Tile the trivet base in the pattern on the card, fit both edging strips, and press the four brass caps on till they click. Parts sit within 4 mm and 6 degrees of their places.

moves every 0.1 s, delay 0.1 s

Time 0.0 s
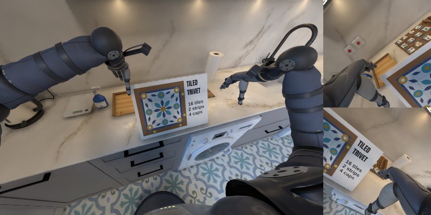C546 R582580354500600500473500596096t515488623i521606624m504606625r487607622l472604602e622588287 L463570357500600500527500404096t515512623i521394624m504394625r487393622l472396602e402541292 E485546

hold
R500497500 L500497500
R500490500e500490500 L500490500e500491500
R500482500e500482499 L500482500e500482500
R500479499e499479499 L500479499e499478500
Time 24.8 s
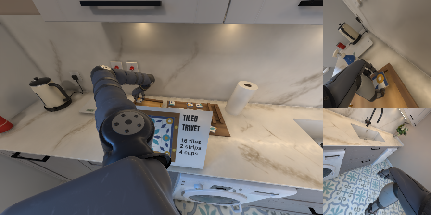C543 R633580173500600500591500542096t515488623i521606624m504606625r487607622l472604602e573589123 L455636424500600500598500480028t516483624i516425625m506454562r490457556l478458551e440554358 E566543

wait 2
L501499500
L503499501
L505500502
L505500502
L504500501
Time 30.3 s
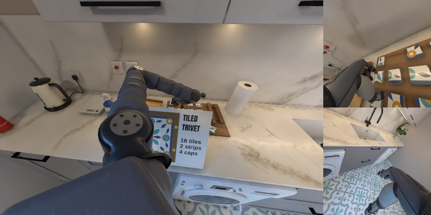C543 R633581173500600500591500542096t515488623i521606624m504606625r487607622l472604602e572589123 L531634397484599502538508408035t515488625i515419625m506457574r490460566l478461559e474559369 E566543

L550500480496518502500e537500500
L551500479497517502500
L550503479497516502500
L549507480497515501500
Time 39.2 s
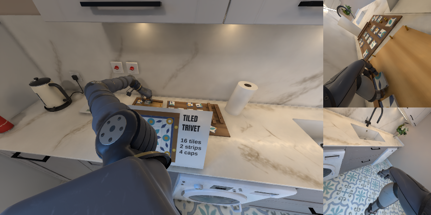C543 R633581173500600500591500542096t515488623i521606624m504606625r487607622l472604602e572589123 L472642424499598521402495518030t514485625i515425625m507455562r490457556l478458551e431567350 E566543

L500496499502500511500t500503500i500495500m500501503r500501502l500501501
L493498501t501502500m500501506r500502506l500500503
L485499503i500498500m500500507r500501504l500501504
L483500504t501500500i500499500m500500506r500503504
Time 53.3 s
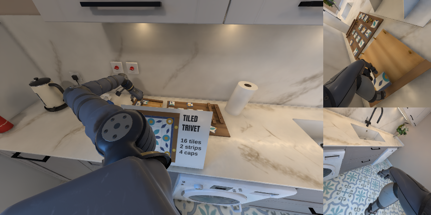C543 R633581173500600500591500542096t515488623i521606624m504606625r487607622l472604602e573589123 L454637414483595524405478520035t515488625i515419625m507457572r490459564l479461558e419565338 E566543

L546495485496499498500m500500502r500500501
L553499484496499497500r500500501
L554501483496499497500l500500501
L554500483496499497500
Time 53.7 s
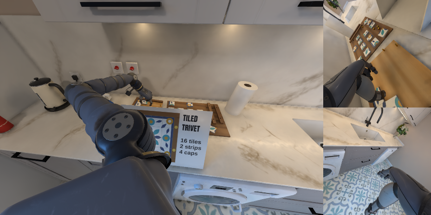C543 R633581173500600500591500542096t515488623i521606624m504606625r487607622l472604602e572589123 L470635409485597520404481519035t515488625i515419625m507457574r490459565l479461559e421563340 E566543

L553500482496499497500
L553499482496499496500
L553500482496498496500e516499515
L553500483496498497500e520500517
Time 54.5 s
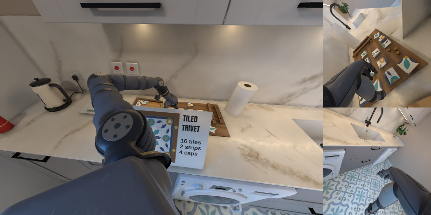C543 R633581173500600500591500542096t515488623i521606624m504606625r487607622l472604602e572589123 L519635394494600508402493517035t515488625i515419625m507457574r490459566l478461560e436560354 E566543

L553500483496499496500
L553502483496498496500
L550506483497499497500
L542511486498499498500
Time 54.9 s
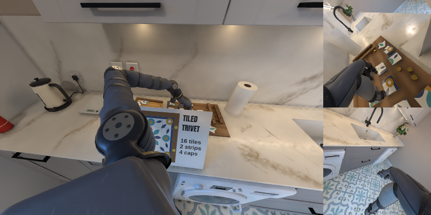C543 R633581173500600500591500542096t515488623i521606624m504606625r487607622l472604602e572589123 L542636386498600501401498515035t515488625i515419625m507457574r490459566l478461560e450556363 E566543

L533514489e530501508
L518509494
L506503498500500499500
hold
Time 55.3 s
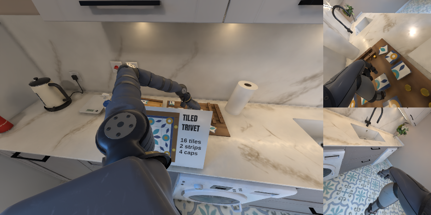C543 R633580173500600500591500542096t515488623i521606624m504606625r487607622l472604602e572589123 L554639382499600500401499514035t515488625i515419625m507457574r490459566l478461560e463555367 E566543

hold
hold
hold
L500505500
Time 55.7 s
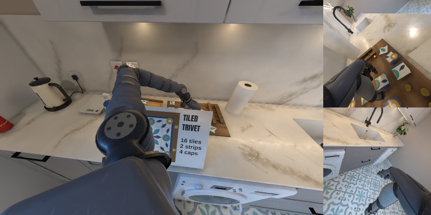C543 R633580173500600500591500542096t515488623i521606624m504606625r487607622l472604602e573589123 L554639382500600500401500514035t515488625i515419625m507457574r490459566l478461560e463555367 E566543

L499510500
L499512500
L500510500
L500506500
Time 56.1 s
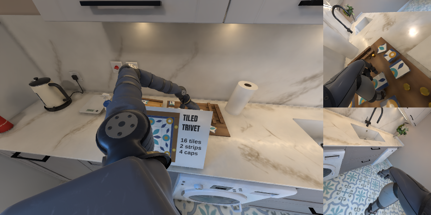C543 R633580173500600500591500542096t515488623i521606624m504606625r487607622l472604602e573589123 L554643382500600500401500514035t515488625i515419625m507457574r490459566l478461560e465556367 E566543

hold
Li500499500
hold
Lt500496500i500504500
Lt500495500i500505500
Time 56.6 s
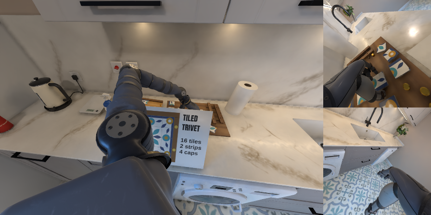C543 R633580173500600500591500542096t515488623i521606624m504606625r487607622l472604602e573589123 L554644382500600500401500514035t515488625i515419625m507457574r490459566l478461560e465556368 E566543

hold
Lt500496500i500505500
Lt500496500i500505500
Lt500501500i500501500
L500501500t501495499i501505499m500500499l501500499
Lt501490498i502511498m500500497r500500497l501500497
L500498500t501485498i502514498
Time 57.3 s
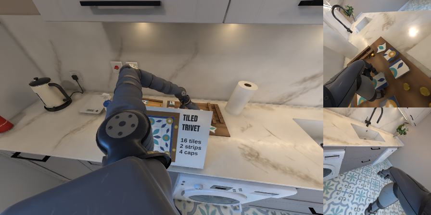C543 R633580174500600500591500542096t515488623i521606624m504606625r487607622l472604602e573589123 L554644382500600500401500514029t515484625i515423625m507457574r490459566l479461560e465556368 E566543

L500487500m500500497r500500497l501500497
L497474501t501485498i501515498m500500497r500500497l501500498
L481474504500501500500m500500497l500500498
L462482508m500500497r500500497l500500498
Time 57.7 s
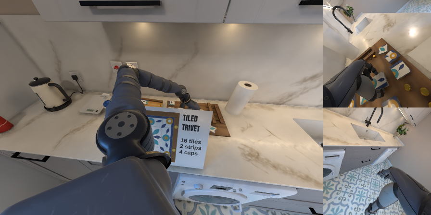C543 R633580173500600500591500542096t515488623i521606624m504606625r487607622l472604602e572589123 L553639382500600500401500514026t515482624i515424625m507457570r490459562l479461556e462555367 E566543

L450491510
L447496511499501499500m500500497r500499497l500499498
L446500511
L446500512500501500500m500500497r500499498l500499498
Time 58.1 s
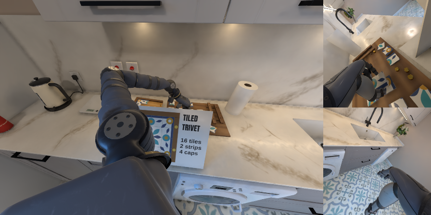C543 R633580173500600500591500542096t515488623i521606624m504606625r487607622l472604602e573589123 L537634386500600500401500515026t515482624i515425625m507457567r490460559l479461554e445557360 E566543

L446500511
L445500511m500499498r500499498l500499499
L445500512500501501500e474508478
L446500512e478508480
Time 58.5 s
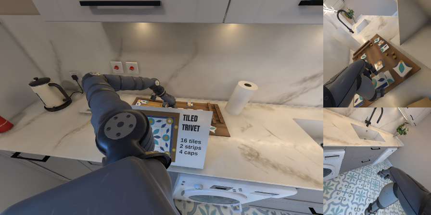C543 R633580173500600500591500542096t515488623i521606624m504606625r487607622l472604602e573589123 L511634391500600500401500517027t515482624i515425625m507456564r490458557l478459552e431559351 E566543

L446501511499501500500
L445501511
L446499512
L446499512500501501500
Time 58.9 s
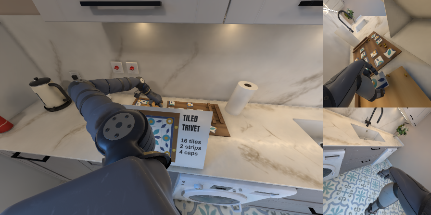C543 R633581173500600500591500542096t515488623i521606624m504606625r487607622l472604602e573589123 L488635395501600500402501518027t515482624i515425625m507456563r490458556l478459551e422562342 E566543

L446501511
L447503511
L454505510
L465505508500501500500
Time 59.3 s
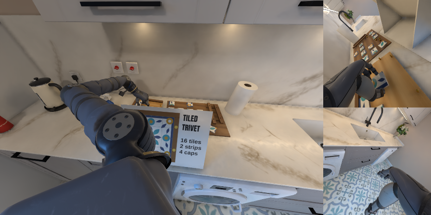C543 R633581173500600500591500542096t515488623i521606624m504606625r487607622l472604602e573589123 L464635400500600500402500519027t515482624i515425625m507456563r490458556l478459551e418563337 E566543

L480504504
hold
hold
L501499500
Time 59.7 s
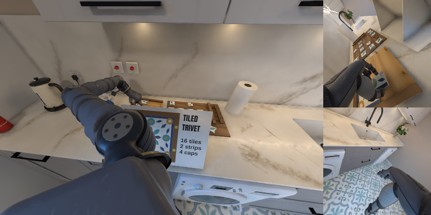C543 R633580173500600500591500542096t515488623i521606624m504606625r487607622l472604602e573589123 L455637402501600500402501520027t515482624i515425625m507456563r490458556l478459551e419565337 E566543

hold
hold
Le500505499
Le499512495
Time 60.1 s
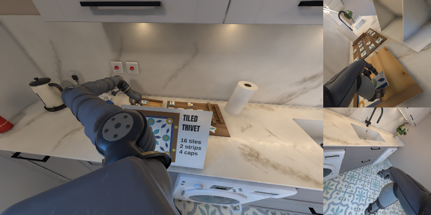C543 R633581173500600500591500542096t515488623i521606624m504606625r487607622l472604602e573589123 L455636402500600500402500520027t515482624i515425625m507456563r490458556l478459551e419564337 E566543

Le500518496
Le501520496
Le502520496
hold
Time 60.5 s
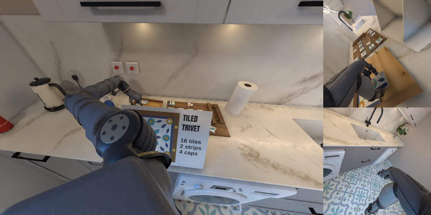C543 R633581173500600500591500542096t515488623i521606624m504606625r487607622l472604602e572589123 L455636402500600500402500520027t515482624i515425625m507456563r490458556l478459551e419571336 E566543

hold
hold
L500507500
L500513500500500501500
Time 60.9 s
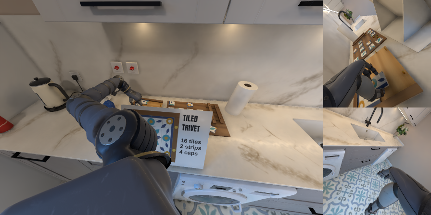C543 R633581173500600500591500542096t515488623i521606624m504606625r487607622l472604602e572589123 L455636402500600500402500520027t515482624i515425625m507456563r490458556l478459551e419574335 E566543

L500514501
L500511501
L501506502
L501502503
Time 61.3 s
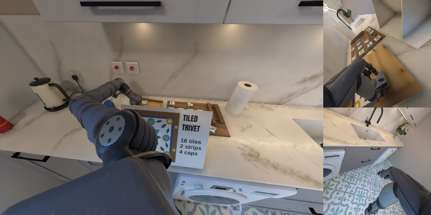C543 R633581173500600500591500542096t515488623i521606624m504606625r487607622l472604602e572589123 L455642402499600500402499520027t515482624i515425625m507456563r490458556l478459551e420575336 E566543

hold
hold
hold
L500500500501500501500t500493499i501508499
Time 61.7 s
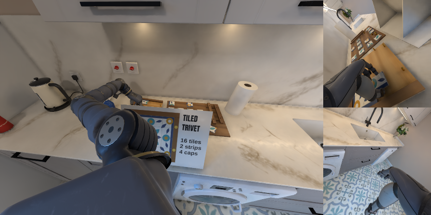C543 R633581173500600500591500542096t515488623i521606624m504606625r487607622l472604602e572589123 L455642403499600500402499520027t515482624i515425625m507456563r490458556l478459551e421576337 E566543

L501499499501500503500t500501500i500501500
L501497499501500506500t500501500i500498500
L502496499502500509500t500502500i500497500
L504495499503500513500t500503500i500496500
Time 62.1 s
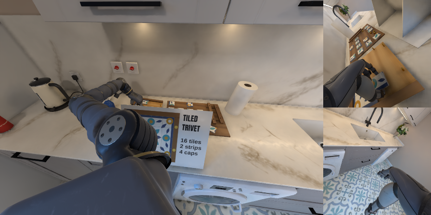C543 R633581173500600500591500542096t515488623i521606624m504606625r487607622l472604602e573589123 L455642403493600501402493519030t515484625i515423626m507456563r490458556l478459551e420574336 E566543

L503495499503500514500t500504500i500496500m500501503r500501502l500501502
L495496501502500509500m500500506r500503503l500501504
L486499503t500501500m500500506r500501506l500501503
L483500503m500500506r500501504l501502503
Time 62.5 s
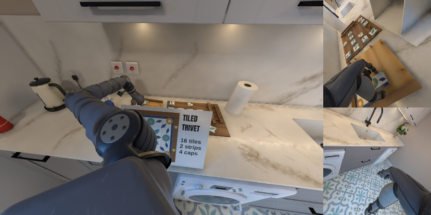C543 R633581174500600500591500542096t515488623i521606624m504606625r487607622l472604602e572589123 L453640403478597504404477519035t515488625i515419626m507456568r490460559l478460554e419569337 E566543

L486500503500500500500m500501505r500500503l501502503
L493500502r500500502
Lm500500502r500500502
Li500501500r500500502l500500502
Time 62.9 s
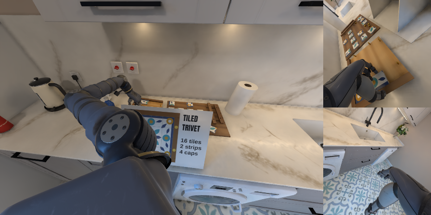C543 R633580173500600500591500542096t515488623i521606624m504606625r487607622l472604602e573589123 L449640404478597504404477519035t515488625i515418626m507457573r490460563l479462557e419569336 E566543

Lr500500502
hold
L500497500r500500501l500499501
L502494500500499500500r500500501
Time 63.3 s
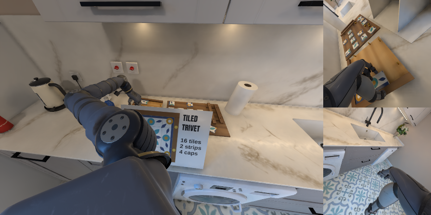C543 R633581173500600500591500542096t515488623i521606624m504606625r487607622l472604602e573589123 L449640404478597504404477519035t515488625i515419626m507457574r490460565l478462559e419569337 E566543

L508488501501495500500
L515485503501490499500e498500498
L526488507502483497500e499503498
L535495510503477496500
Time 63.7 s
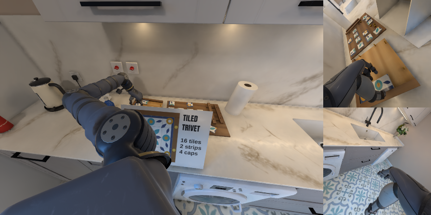C543 R633581173500600500591500542096t515488623i521606624m504606625r487607622l472604602e573589123 L452636404478597504403478512035t515488625i515419626m507457574r490460566l478461560e418568336 E566543

L540500512504473496500
L541501512505472497500
L541500511505473497500
L541500510505473498500e506493509
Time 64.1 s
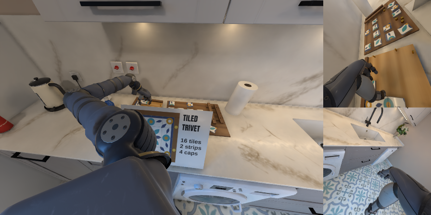C543 R633580173500600500591500542096t515488623i521606624m504606625r487607622l472604602e573589123 L470634410482598501406483470035t515488625i515419626m507457574r490460566l478461560e419568336 E566543

L541500510505472498500e509493512
L542500511506472498500
L541501511506473499500
L542501510506473500500
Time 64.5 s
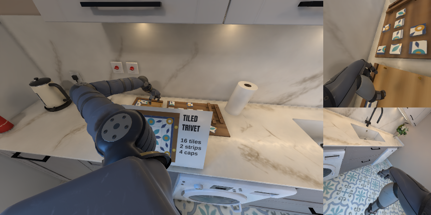C543 R633581173500600500591500542096t515488623i521606624m504606625r487607622l472604602e573589123 L486635414484599502423488438035t515488625i515419626m507457574r490460566l478461560e423565342 E566543

L542500510506472500500
L542500511506472500500
L543502513506472501500
L544506513506473502500
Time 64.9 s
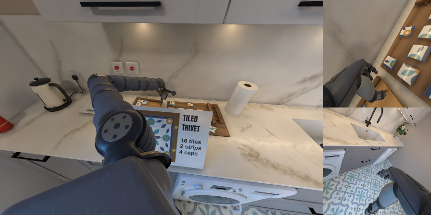C543 R633581174500600500591500542096t515488623i521606624m504606625r487607622l472604602e573589123 L506635420482598503457495410035t515488625i515419626m507457574r490460566l478461560e436561354 E566543

L540511511505478502500
L533514508503483501500
L518509504502490500500
hold
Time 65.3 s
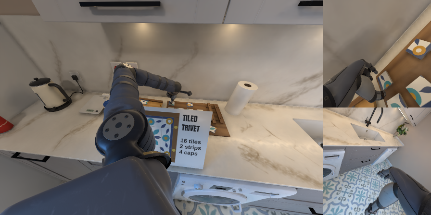C543 R633581173500600500591500542096t515488623i521606624m504606625r487607622l472604602e572589123 L521640424479598503485500401035t515488625i515419626m507457574r490460566l478461560e460555366 E566543

hold
hold
L501500500
hold
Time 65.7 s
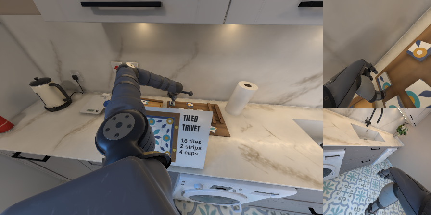C543 R633581173500600500591500542096t515488623i521606624m504606625r487607622l472604602e573589123 L521640424479598503487501401035t515488625i515419626m507457574r490460566l478461560e463555367 E566543

L501503500
L500508500499500500500
L500511501e504504500
L500511501e504505500
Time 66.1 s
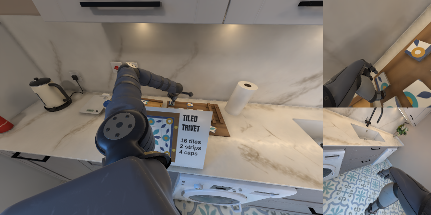C543 R633581174500600500591500542096t515488623i521606624m504606625r487607622l472604602e572589123 L522642424479598503487500401035t515488625i515419626m507457574r490460566l478461560e464555367 E566543

L501508500e503504499
L501503500
hold
hold
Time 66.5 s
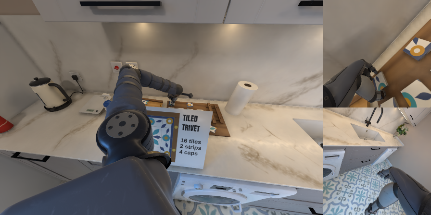C543 R633580173500600500591500542096t515488623i521606624m504606625r487607622l472604602e573589123 L522644424479598503487500401035t515488625i515419625m507457574r490460566l478461560e465556368 E566543

hold
Lt500495500i501505500
hold
Li500505500
Lt500496500i500505500
Lt500496500i500505500
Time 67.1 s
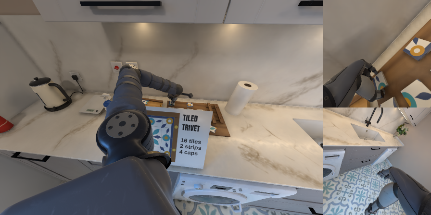C543 R633580174500600500591500542096t515488623i521606624m504606625r487607622l472604602e573589123 L522644424479598503487500401030t515484625i515422626m507457574r490460566l478461560e465556368 E566543

Li500502500
Lt501497499i501504499
Lt501492499i501509499m500500498r500499498l501500498
Lt501487498i502515498m500500497r500500497
Lt501486498i502515498m500500497l501500497
L500494500t501485497i502516497m500500497r500500497
L500480500500501500500m500500497r500500497l501500497
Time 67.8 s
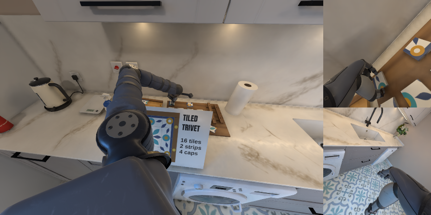C543 R633580173500600500591500542096t515488623i521606624m504606625r487607622l472604602e573589123 L522644424479598503487500401027t515482624i515424625m507456571r490460563l479461557e465556368 E566543

L495473499500507500500m500500497r500500497
L485478498500517500500m500500497r500500497l500500498
L478487497500525500500m500500497r500500497l500500498
L476495497500528500500
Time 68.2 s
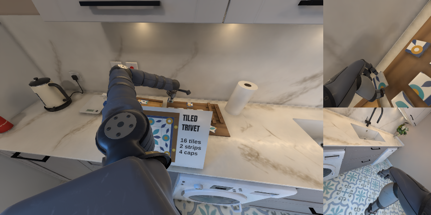C543 R633581173500600500591500542096t515488623i521606624m504606625r487607622l472604602e572589123 L518635424480598506470500405027t515482624i515425625m507456567r491460560l479461554e455556365 E566543

L477499497499529499500m500500497r499499498l500499498
L478500497499529500500
L478500498500529500500
L478500497500528499500m500499499r500499499l500499499
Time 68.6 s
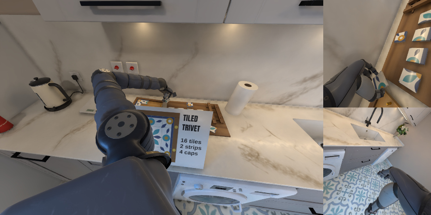C543 R633580173500600500591500542096t515488623i521606624m504606625r487607622l472604602e573589123 L509634422484598513434499425027t515482624i515425625m507456564r490459557l479460552e440557357 E566543

L477500498500526499500
L479499499500524500500
L480500499500523500500r500498499l500499499
L480501498500525500500
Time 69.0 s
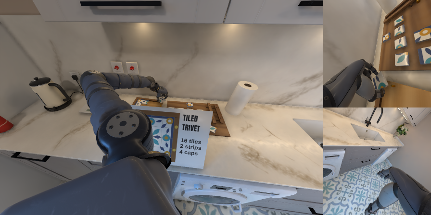C543 R633580173500600500591500542096t515488623i521606624m504606625r487607622l472604602e573589123 L501634422489598518413500451027t515482624i515425625m507455563r490459557l478459551e432556352 E566543

L479501498500527500500
L477501497500529500500
L475503497500529500500
L477504498500526500500
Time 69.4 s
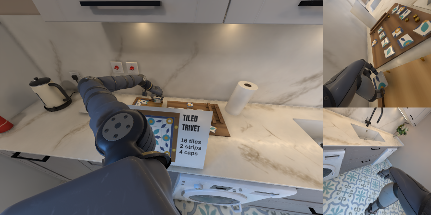C543 R633580173500600500591500542096t515488623i521606624m504606625r487607622l472604602e573589123 L492635421497598520401499487027t515482624i515425625m507455563r490457556l478458551e429561349 E566543

L480503499500522500500
L487502499500515500500
hold
hold
